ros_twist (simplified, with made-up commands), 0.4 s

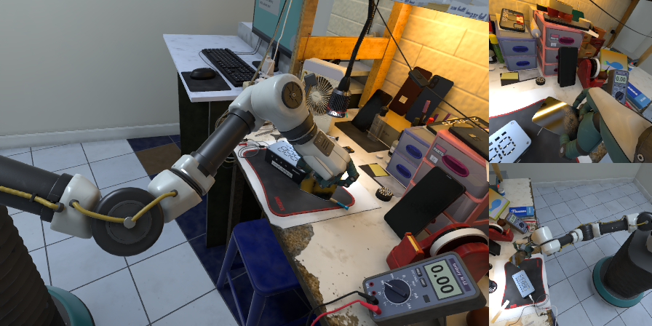R 534 -683 94, 34 -1 -94, -7 -100 -1, 38, tips 16 11 112, 15 82 112, 7 45 63, -10 43 56, -22 42 51. Camera 9 -711 467, 75 31 -58, 44 -89 9

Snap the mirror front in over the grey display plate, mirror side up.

twist: {linear: {x: 0.062, y: 0.053, z: 0.002}, angular: {x: -0.01, y: 0.00, z: 0.72}}
gripper: {position: 0.022}
thumb: {thumb_x: 0.000, thumb_y: 0.000, thumb_z: 0.000}
index: {index_x: 0.000, index_y: 0.000, index_z: 0.000}
middle: {middle_x: 0.000, middle_y: 0.000, middle_z: 0.000}
ring: {ring_x: 0.000, ring_y: 0.000, ring_z: 0.000}
little: {little_x: 0.000, little_y: 0.000, little_z: 0.000}
